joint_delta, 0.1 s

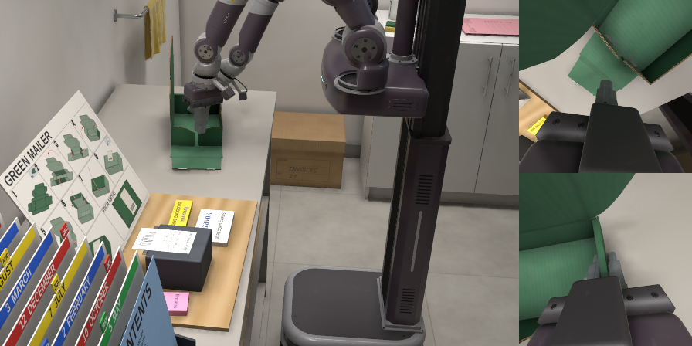R joints -14 16 87 53 23 -17 -19, 530 -101 25, 64 4 -76, 13 -99 5, 15. L joints -2 28 31 94 0 20 -48, 468 172 88, 11 -1 -99, -77 -64 -8, 0. Torso joints 762. Base. Camera 206 1858 881, 5 -88 -48, -100 -7 2

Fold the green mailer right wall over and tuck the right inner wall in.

R467475502574611432470495 L552512509496499481640500 B500500500
